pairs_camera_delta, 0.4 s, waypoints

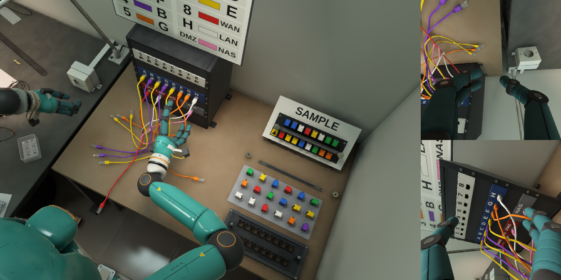R -102 -72 1094, 30 -85 43, 29 51 81, 116, tips 0 -67 145, 12 66 146, -12 66 147. L -453 -127 1126, 36 -11 93, -79 -57 23, 31, tips 0 24 145, 12 -23 147, -12 -23 147. Base. Camera 1171, 3 -43 -90

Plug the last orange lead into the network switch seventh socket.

R: position x=-4 y=+5 z=-1 rotation rx=-2.2 ry=-1.1 rz=+0.4 grip=+1 index index_x=+0 index_y=-1 index_z=+0 middle middle_x=+0 middle_y=+2 middle_z=+0 | L: position x=+0 y=+0 z=+0 grip=+1 thumb thumb_x=+0 thumb_y=+0 thumb_z=+0 index index_x=+0 index_y=+0 index_z=+0 middle middle_x=+0 middle_y=+0 middle_z=+0 | base forward=+0 left=+0 turn_left=+0.0
